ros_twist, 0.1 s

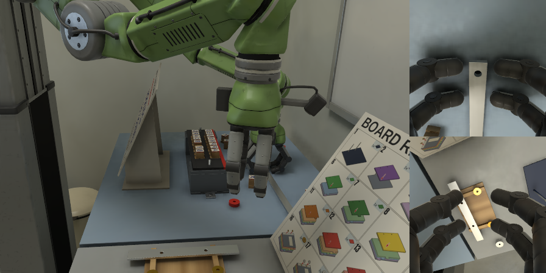R 377 -442 196, 0 0 -100, -34 -94 0, 28, tips 18 -22 147, 18 21 147, -18 22 147, -18 -22 147. L 528 -31 -2, 0 0 -100, 100 1 0, 27, tips 19 22 131, 18 -22 131, -18 -22 131, -18 21 130. Base. Camera 259 -884 434, 11 93 -36, 99 -11 2

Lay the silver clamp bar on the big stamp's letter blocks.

right_twist: {linear: {x: 0.000, y: 0.000, z: 0.000}, angular: {x: 0.00, y: 0.00, z: 0.00}}
right_gripper: {position: 0.028}
right_thumb: {thumb_x: 0.000, thumb_y: 0.000, thumb_z: 0.000}
right_index: {index_x: 0.000, index_y: 0.000, index_z: 0.000}
right_middle: {middle_x: 0.000, middle_y: 0.000, middle_z: 0.000}
right_ring: {ring_x: 0.000, ring_y: 0.000, ring_z: 0.000}
left_twist: {linear: {x: 0.000, y: 0.000, z: 0.000}, angular: {x: 0.00, y: 0.00, z: 0.00}}
left_gripper: {position: 0.018}
left_thumb: {thumb_x: 0.000, thumb_y: 0.000, thumb_z: 0.000}
left_index: {index_x: 0.000, index_y: 0.000, index_z: 0.000}
left_middle: {middle_x: 0.000, middle_y: 0.000, middle_z: 0.000}
left_ring: {ring_x: 0.000, ring_y: 0.000, ring_z: 0.000}
cmd_vel: {linear: {x: 0.000, y: 0.000}, angular: {z: 0.00}}
